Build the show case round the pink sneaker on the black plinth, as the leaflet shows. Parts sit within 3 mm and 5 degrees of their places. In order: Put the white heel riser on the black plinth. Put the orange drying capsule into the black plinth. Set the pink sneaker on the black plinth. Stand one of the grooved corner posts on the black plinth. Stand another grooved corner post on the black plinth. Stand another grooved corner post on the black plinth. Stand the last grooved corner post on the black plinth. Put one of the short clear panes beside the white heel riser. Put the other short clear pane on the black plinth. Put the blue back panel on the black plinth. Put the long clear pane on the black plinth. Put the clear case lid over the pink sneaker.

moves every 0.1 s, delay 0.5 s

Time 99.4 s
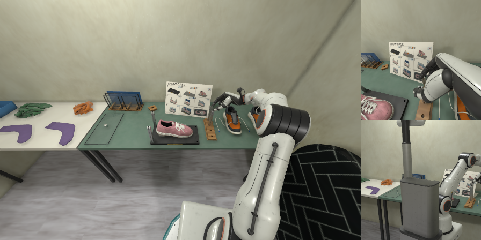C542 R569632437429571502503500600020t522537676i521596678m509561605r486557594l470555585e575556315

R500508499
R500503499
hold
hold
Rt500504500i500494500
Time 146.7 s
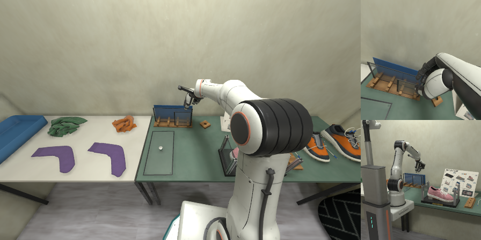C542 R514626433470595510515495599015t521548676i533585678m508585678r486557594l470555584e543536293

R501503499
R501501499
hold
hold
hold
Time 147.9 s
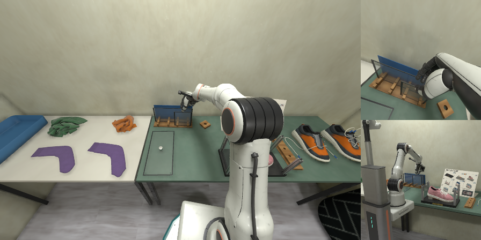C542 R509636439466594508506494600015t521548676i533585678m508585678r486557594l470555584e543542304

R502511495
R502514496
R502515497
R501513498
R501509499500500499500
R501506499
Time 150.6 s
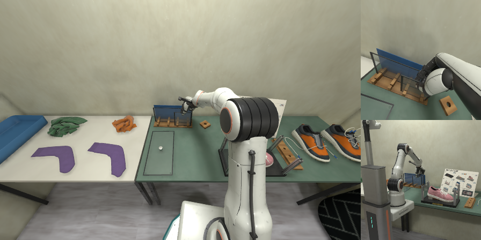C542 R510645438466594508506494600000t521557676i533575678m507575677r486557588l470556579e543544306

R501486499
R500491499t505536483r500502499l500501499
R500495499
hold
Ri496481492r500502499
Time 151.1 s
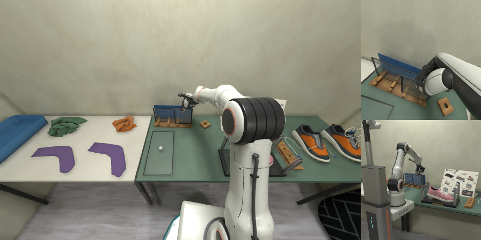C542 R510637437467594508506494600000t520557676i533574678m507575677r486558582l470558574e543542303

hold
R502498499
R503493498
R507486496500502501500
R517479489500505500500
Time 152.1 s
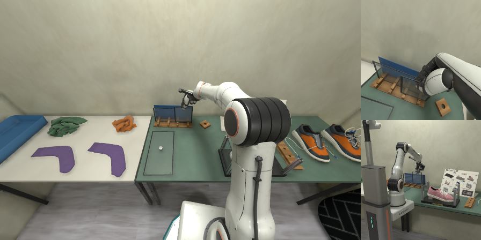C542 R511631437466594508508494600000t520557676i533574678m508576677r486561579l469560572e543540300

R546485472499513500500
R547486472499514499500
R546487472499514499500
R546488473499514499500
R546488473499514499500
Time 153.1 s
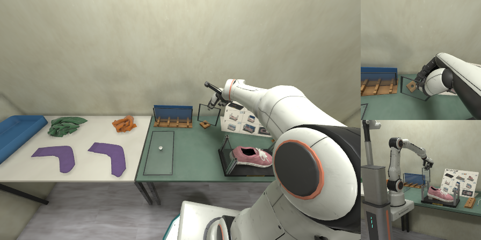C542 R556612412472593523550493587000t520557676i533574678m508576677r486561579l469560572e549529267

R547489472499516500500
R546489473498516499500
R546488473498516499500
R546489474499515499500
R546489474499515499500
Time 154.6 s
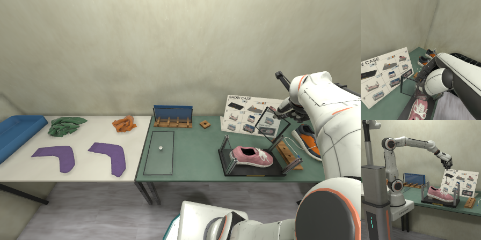C542 R632595369497593536598495519000t520557676i533574678m508576677r486561579l469560572e543528251

R518514490499505499500
R508514495499503499500
R502510498t504536483
hold
hold
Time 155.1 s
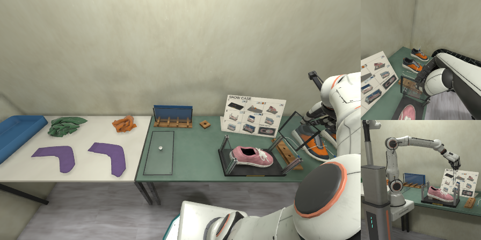C542 R656593356504593536600496499000t520557676i533574678m508576677r486561579l469560572e547528256

hold
R500500500
R500500500500501500500
R500501499
R500502498500502499500
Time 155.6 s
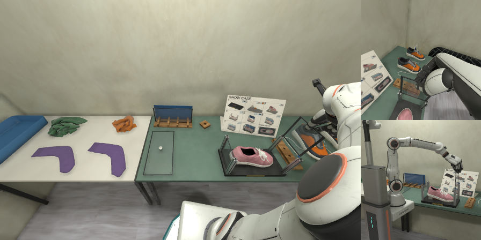C542 R661599353507593535600495494000t520557676i533574678m508576677r486561579l469560572e548528258

hold
hold
R500499499
hold
hold
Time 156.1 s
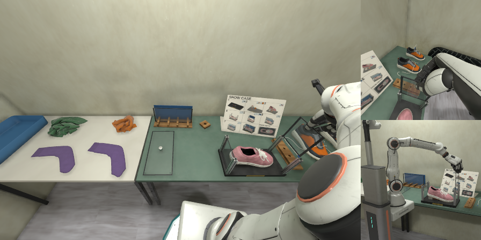C542 R662599353508593535600495493000t520557676i533574678m508576677r486561579l469560572e549528258

hold
hold
R498500500
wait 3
R500500498
R500501498
R499502498
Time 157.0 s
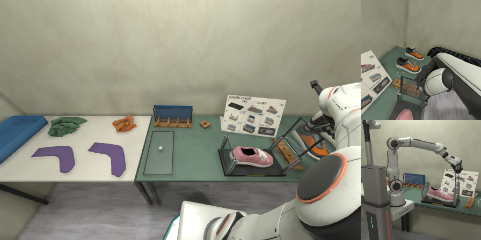C542 R661600353509593535599494492000t520557676i533574678m508576677r486561579l469560572e548528258

R499502499
R499503500
R500503500
R500503499
R500503499
hold
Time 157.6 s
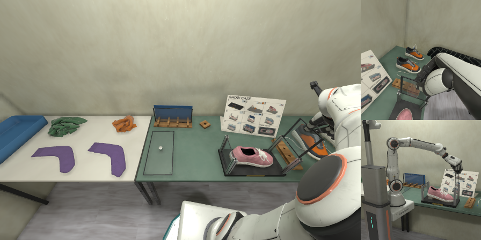C542 R661601353509593535599494492000t520557676i533574678m508576677r486561579l469560572e548528258

hold
hold
R499504500
R499511500
R499519500
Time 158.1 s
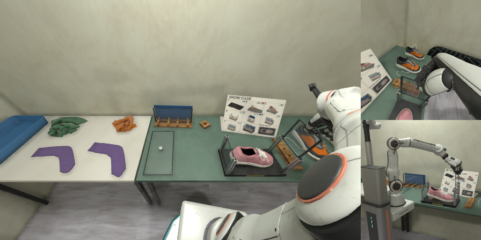C542 R661603353509593535599494492000t520557676i533574678m508576677r486561579l469560572e548528258

R499524500500499500500
R499527500
R499527500500500501500t503535484
R499525500
R499526499
R499526499
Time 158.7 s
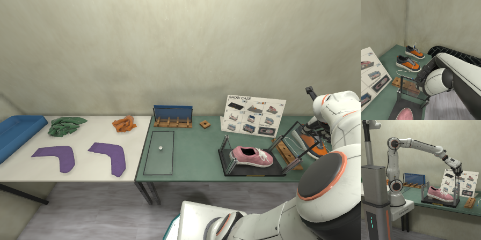C542 R661607353509593535599494492000t520557676i533574678m508576677r486561579l469560572e549528259

R499526499
R499526499
R499525499
R499524499
R499520500
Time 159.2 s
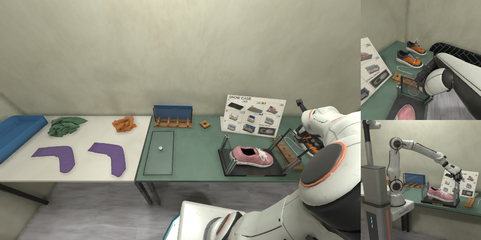C542 R661622353507593535600495493000t520557676i533574678m508576677r486561579l469560572e553529262

R499515500
R499509499
hold
R499501499
hold
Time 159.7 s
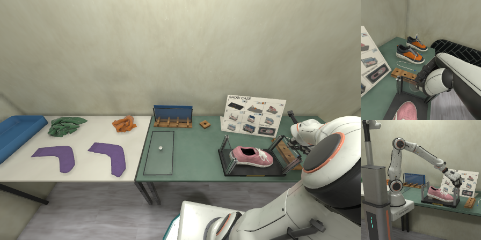C542 R661637353508593535600494493000t520557676i533574678m508576677r486561579l469560572e557529266

hold
Rt501519493i499490496m500492496
Rt500501500i500499500m500499500
Rt500499500i499501500m500501500
Rt500499500i499502500m499502500
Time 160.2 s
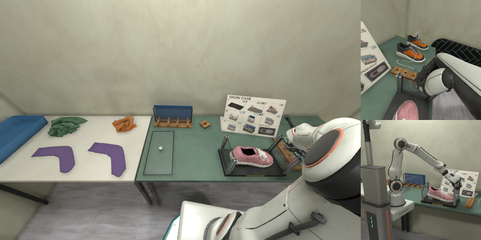C542 R661641353508593535600494493000t520557676i533574678m508576677r486561579l469560572e559530268

Rt500499499i499502499m500502499
Rt500498500i500503500m500503500
Rt500492500i500510500m500508500r500498505l501498504
Rt501494500i501508500m500506500l500498504
Rr500497509l501497508
Ri501501500r500499506l500499505
Rr500500505l500500504
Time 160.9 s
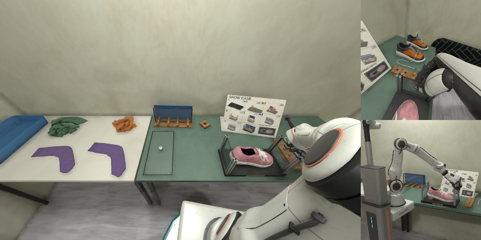C542 R661641353508593535600494493002t520554676i532577678m508578677r486561579l469560572e559530268

Rr500500503l501500502
Rr500500503l501500502
Rl501500502
Rr500499502l500500502
R500497499m501500501l500499502
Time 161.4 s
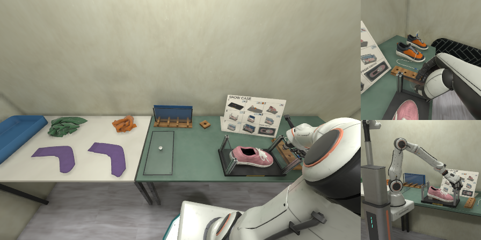C542 R661641353508593535600494493016t521548676i533585678m508585677r486558589l469556580e559530268

R500492500
R499483500500499500500
R498475501
R491471505500497500500
R479473512500494500500
R469476519500492500500
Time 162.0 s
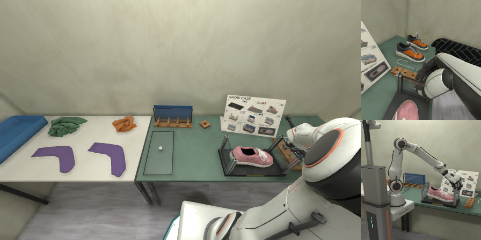C542 R661641353508593535600494493016t521548676i533585678m509585678r486557593l469556584e559530268

R462482524500491500500
R457487527500490500500
R455491528500490500500
R455494527500489501500
R455496528500488501500
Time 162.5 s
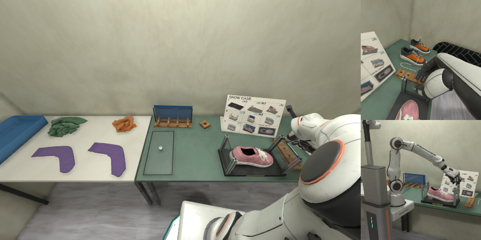C542 R655627357506593535600494499016t521548676i533585678m509585678r486557594l469555585e553529263

R455497528500488501500
R455499528500487501500
R455500528500487501500
R454500528501487501500
R455501528501487502500
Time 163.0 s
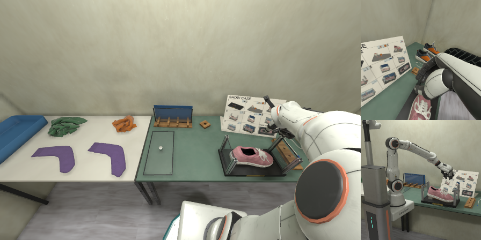C542 R632621372500594535598493517016t521548676i533585678m509585678r486557594l469555585e548528257

R455501528500486501500
R455500529500486501500
R455500528501486501500
R455501528501486501500
R455500528501486501500
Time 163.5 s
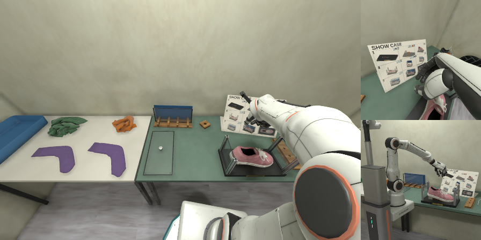C542 R607621387493594534592493539016t521548676i533585678m509585678r486557594l469555585e547528257

R455500529501486501500
R455500529501486501500
R455500529501486501500
R456500528501486501500
R456500528501486501500
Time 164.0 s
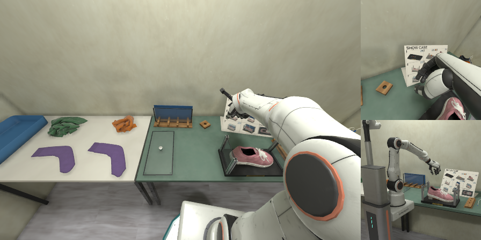C542 R582621402485594530579493561016t521548676i533585678m509585678r486557594l469555585e549528263

R455500529501487501500
R455500529501487501500
R456500528501487501500
R456500528501488501500
R456501528502488501500
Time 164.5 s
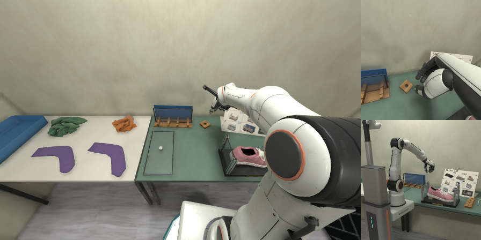C542 R557621418477594525561494579016t521548676i533585678m509585678r486557594l469555585e549530274

R456502528502488501500
R456502528501489501500
R455502529501489501500
R454503529501489501500
R456505528501490501500
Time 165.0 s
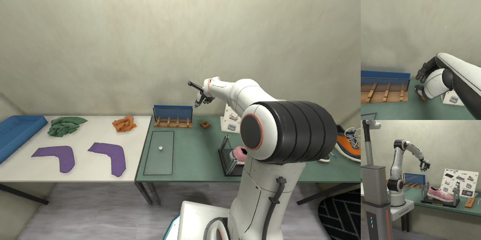C542 R532621434472594518540494591016t521548676i533585678m509585678r486557594l469555585e546534289

R457507527502491501500
R461509525502492501500
R466513522502494501500
R476517516501496501500
R487520508501497501500
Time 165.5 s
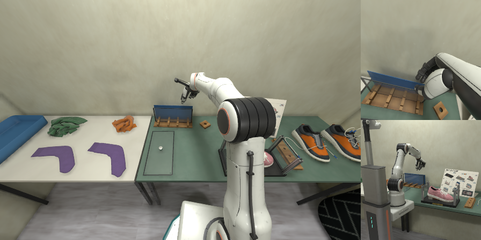C542 R508623449469594511520495598016t521548676i533585678m509585678r486557594l469555585e541544306

R496519504
R499516503m500507501
R501512502m500509501
Rm500510502
Rm500512503
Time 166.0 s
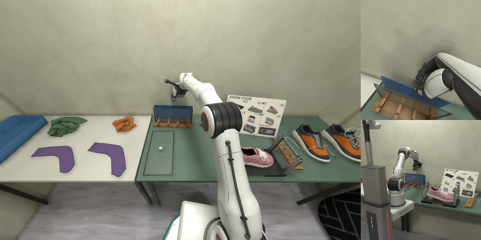C542 R490630460467594508508494600014t521548676i533585678m509580677r486557594l469555585e534557320

Rm500512503
Rm500513503
R503503502498499501500t500501500i500499500m500504502
R503502499500500501500t501506499i500497499m500500501r500500499l501500498
R504501498t501512497i499494498m500496499r500500496l501501496
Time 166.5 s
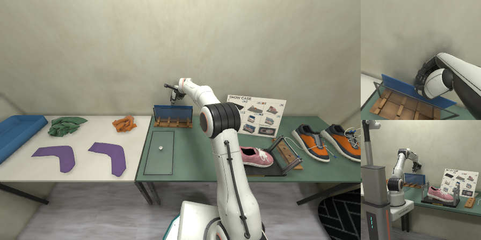C542 R488635461467594511507491599013t521548676i533585678m509580676r486557594l469555585e533558322

R503500497499500500500t501514496i499493498m500494497r500500496
Rt499496502i500501501m500503501r500500502l500500502
Ri501504502r500500503l500500503
Rm500505502
Rr500500501l500500501
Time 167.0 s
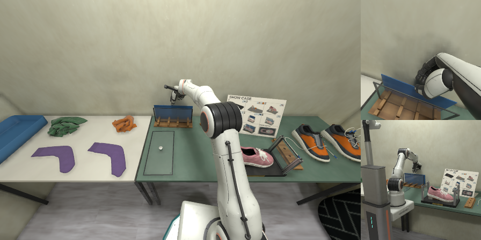C542 R489635460467593513508489599009t522552676i533583677m509582678r486557593l470556583e534556320

Rl500499501
R502498498
hold
hold
hold
R502503498
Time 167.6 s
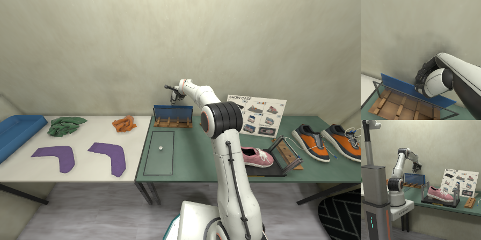C542 R489635459467593512508490599012t521550677i534583678m509583678r486557593l470556584e534556320

R502507498
R502512498
R502514498
R502515498
R502513498
R501509499
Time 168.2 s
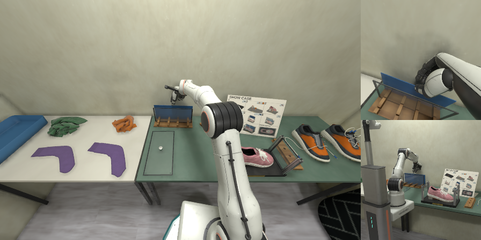C542 R490636459467594512508490599012t521550677i534583678m509583678r486557594l469555585e534556319

R501505499
R501502499
hold
hold
Rt500504500i500496500m500497500
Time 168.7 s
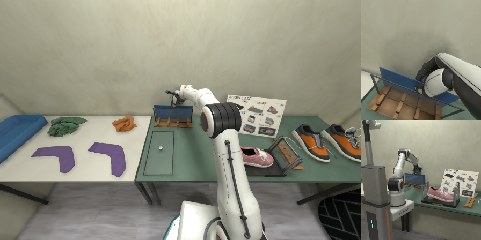C542 R490644459467594512508490599012t521550677i534583678m509583678r486557594l469555585e534557321

Rt500506500i500494500m500495500
Rt500506500i500494500m500495500
Rt500506500i500494500m500495500
Ri500499500m500494500
Rt501508497i499495498m500497498r499500499l501500499
Rt502522491i497488495m499491494r499501496l501501497
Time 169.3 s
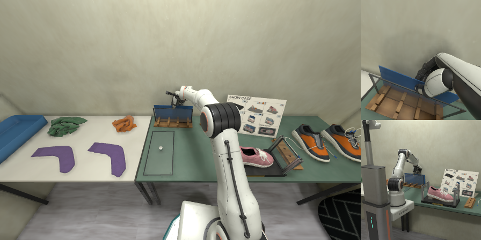C542 R490645459467593512508490599010t521551677i534582678m509583678r486557594l469555585e534558321

Rt504535483i496482492m499485490r500500496l501501496
Rt505537482i495481491m499483490r500500496l501501496
Ri495480492m498483491r500500496l501501496
Rt504536483r500501496
R501497499r500501496l500501497
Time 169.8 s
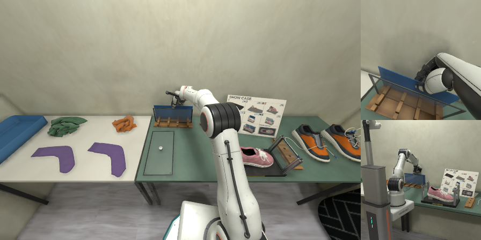C542 R490645459467593512508490599000t521557678i534577679m509577679r486557594l470555585e534558321

R501496499r500501496l500501497
hold
R501497499500500500500i495481491r500501496l500501497
hold
hold
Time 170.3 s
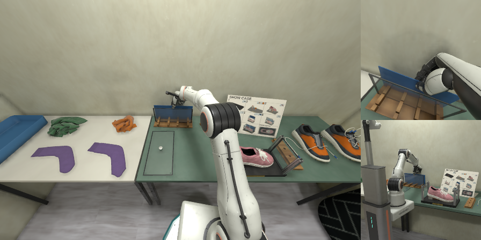C542 R490646459467593512508490599000t521559676i534576678m508577677r486557587l470557578e534558321

R501493499r499502499l500501498
R501488498
R501482499
R501478499
R501478499
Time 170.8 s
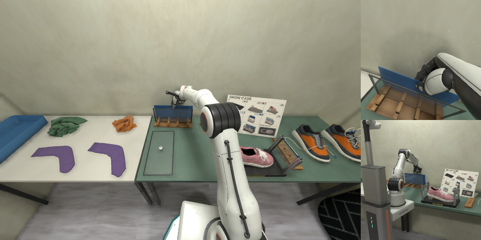C542 R490645459467593512508490599000t521558676i534576678m507577677r486559581l469559574e534558321

R501481498
R501487499
R500490499
R501494499
hold
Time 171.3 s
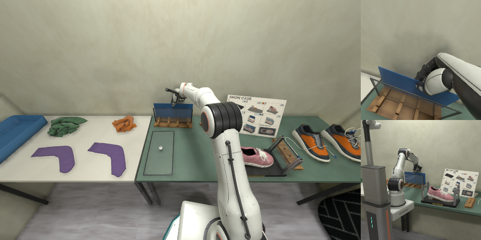C542 R490639459467593512508490599000t521559676i534576678m507577677r486560580l469560572e534556320

R501498499
hold
hold
hold
hold
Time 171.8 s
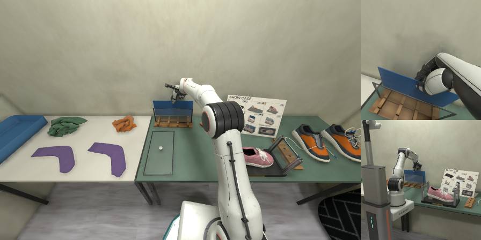C542 R490633459467594512508490599000t521559676i534576678m507577677r486560580l469560572e534555319

R501499498
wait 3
R501491499
R501482499
R502468498i495480491r500501499
R504457497
R507449495
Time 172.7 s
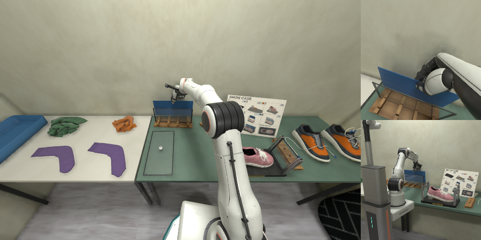C542 R490633459467594512508490599000t521559676i534576678m507577677r486560580l469560572e534555319

R509446493499499500500
R513446491
R518448488
R523451484
R528455481
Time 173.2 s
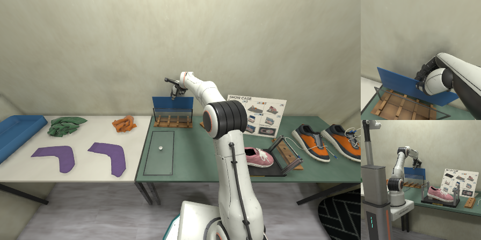C542 R491621458467593512508490599000t521558676i535575678m507577677r486561579l469560572e535553316

R534461478
R538467475
R541474472499499500500
R543481471
R546488470
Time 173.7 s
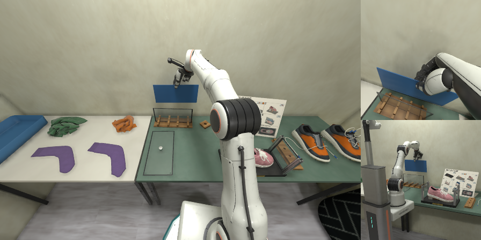C542 R498594453467594512508490599000t521558676i535575678m507577677r486561579l469560572e539547310

R547492469
R548497468t505536483i493480491
R547500469
R547504469498500500500
R547505469
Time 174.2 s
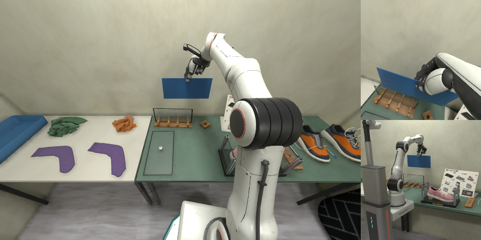C542 R518578440466593512507490599000t521558676i535575678m507577677r486561579l469560572e546538297

R547506469
R547506468
R546506468
R546506469498499500500
R546506469
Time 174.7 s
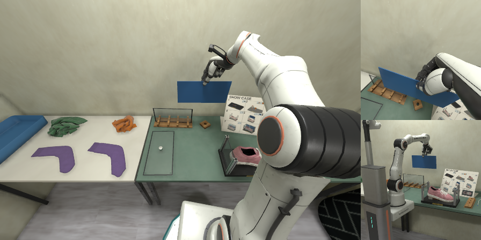C542 R543576424466593511507491599000t520559676i531576678m507577677r486561579l469560572e551532281

R547507469
R547507469
R546508470
R545509470
R546510469
